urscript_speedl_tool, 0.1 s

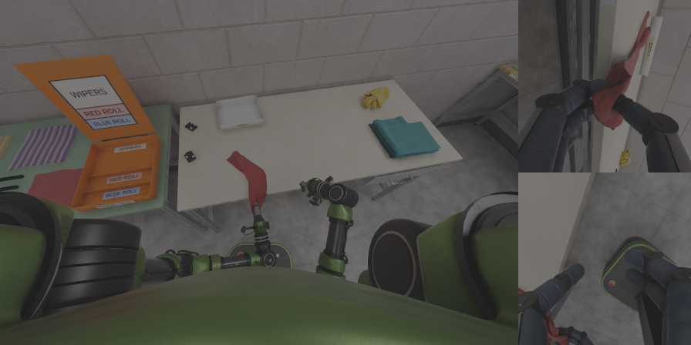R 230 763 286, -2 99 14, 65 12 -75, 43, tips 0 -30 145, 12 29 147, -12 29 147. L -15 829 252, -15 40 90, -6 -92 39, 0, tips 0 9 146, 12 -6 147, -12 -6 148. Base. Head 0 62. Camera 1645, 0 88 47, 100 0 0

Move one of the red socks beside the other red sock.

speedl(in_tool([0.000, 0.000, 0.000, 0.00, 0.00, 0.00]), a=5) # right
rq_move(170) # right
set_thumb([0.000, 0.000, 0.000]) # right
set_index([0.000, 0.000, 0.000]) # right
set_middle([0.000, 0.000, 0.000]) # right
speedl(in_tool([0.002, 0.004, -0.042, 0.24, -0.01, 0.05]), a=5) # left
rq_move(255) # left
set_thumb([0.000, 0.000, 0.000]) # left
set_index([0.000, 0.000, 0.000]) # left
set_middle([0.000, 0.000, 0.000]) # left
set_base([0.000, 0.000, 0.00])
set_head([0.00, 0.00])
